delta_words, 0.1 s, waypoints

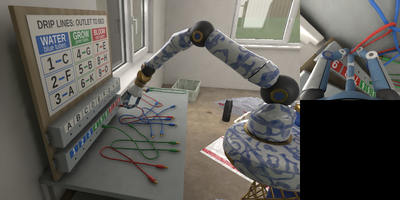R -129 462 973, -48 87 10, 16 20 -97, 3, tips 0 -11 146, 9 5 145, -5 6 144. Base. Camera 529, 0 40 92, 100 0 0

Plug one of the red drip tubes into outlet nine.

R left 6 near 2 tipaway 0 close 3t500512493i484491490m512491491 B500501500
